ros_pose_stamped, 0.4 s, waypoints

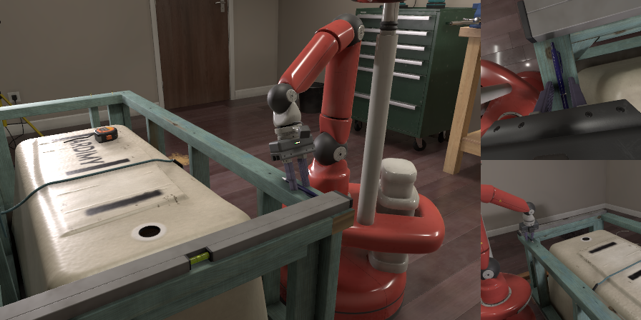R 135 340 595, -25 25 -94, 71 71 0, 30. Camera 83 1270 1036, 20 -90 -38, -98 -21 -1
pose: {position: {x: 0.1354, y: 0.3403, z: 0.5948}, orientation: {x: -0.377, y: -0.909, z: -0.067, w: 0.166}}
gripper: {position: 0.0295}

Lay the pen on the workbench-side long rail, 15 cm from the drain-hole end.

pose: {position: {x: 0.1496, y: 0.3271, z: 0.6476}, orientation: {x: -0.377, y: -0.909, z: -0.067, w: 0.166}}
gripper: {position: 0.0296}
